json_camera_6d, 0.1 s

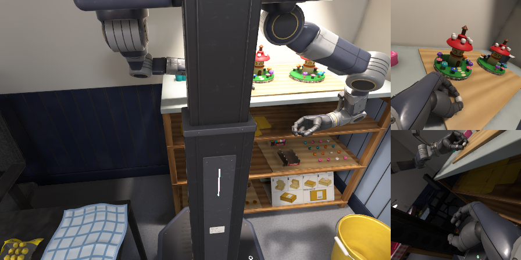R 421 10 878, -69 56 -47, -65 -19 73, 24, tips 15 27 124, 24 66 126, 6 66 126, -10 40 66, -21 39 59. L 271 -210 1060, 80 55 23, -15 56 -82, 4, tips 15 -33 125, 16 -59 126, 7 -44 65, -10 -42 57, -22 -41 52. Base. Camera 1303, -3 -83 -55
{"right": {"position": [0.421, 0.010, 0.878], "rotation": [-0.317, -0.808, -0.497, -0.654, -0.193, 0.731], "gripper": 0.024, "thumb": [0.015, 0.027, 0.124], "index": [0.024, 0.066, 0.126], "middle": [0.006, 0.066, 0.126], "ring": [-0.010, 0.040, 0.066], "little": [-0.021, 0.039, 0.059]}, "left": {"position": [0.271, -0.210, 1.060], "rotation": [0.579, -0.621, -0.529, -0.152, 0.555, -0.818], "gripper": 0.004, "thumb": [0.015, -0.033, 0.125], "index": [0.016, -0.059, 0.126], "middle": [0.007, -0.044, 0.065], "ring": [-0.010, -0.042, 0.057], "little": [-0.022, -0.041, 0.052]}, "base": [0.000, 0.000, 0.000]}

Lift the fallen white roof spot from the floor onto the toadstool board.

{"right": {"position": [0.421, 0.010, 0.878], "rotation": [-0.318, -0.808, -0.496, -0.654, -0.192, 0.732], "gripper": 0.024, "thumb": [0.015, 0.027, 0.124], "index": [0.024, 0.067, 0.126], "middle": [0.006, 0.065, 0.125], "ring": [-0.010, 0.040, 0.065], "little": [-0.022, 0.039, 0.059]}, "left": {"position": [0.272, -0.209, 1.061], "rotation": [0.580, -0.620, -0.528, -0.152, 0.555, -0.818], "gripper": 0.007, "thumb": [0.014, -0.030, 0.125], "index": [0.016, -0.061, 0.126], "middle": [0.006, -0.044, 0.065], "ring": [-0.010, -0.043, 0.057], "little": [-0.021, -0.040, 0.053]}, "base": [0.000, 0.000, 0.000]}
